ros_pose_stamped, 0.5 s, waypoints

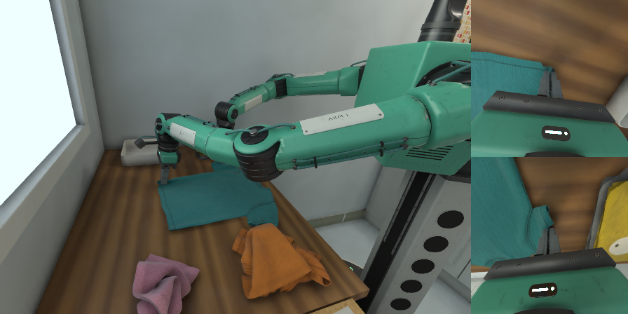R 607 -129 820, 0 -1 -100, 58 -82 1, 3. L 778 73 805, 13 7 -99, 58 -82 2, 3. Base. Camera 439 717 1227, 13 -90 -41, -98 -17 8
right_pose: {position: {x: 0.6066, y: -0.1285, z: 0.8201}, orientation: {x: 0.953, y: 0.304, z: -0.002, w: 0.007}}
right_gripper: {position: 0.0028}
left_pose: {position: {x: 0.7782, y: 0.0725, z: 0.8045}, orientation: {x: -0.950, y: -0.302, z: -0.074, w: 0.012}}
left_gripper: {position: 0.0032}
base: {forward: 0.0000, left: 0.0000, turn_left: 0.000}

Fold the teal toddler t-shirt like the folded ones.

right_pose: {position: {x: 0.5888, y: -0.1018, z: 0.8522}, orientation: {x: 0.951, y: 0.308, z: 0.000, w: 0.005}}
right_gripper: {position: 0.0000}
left_pose: {position: {x: 0.7721, y: 0.0802, z: 0.8188}, orientation: {x: -0.951, y: -0.300, z: -0.078, w: -0.005}}
left_gripper: {position: 0.0008}
base: {forward: 0.0001, left: -0.0001, turn_left: -0.001}
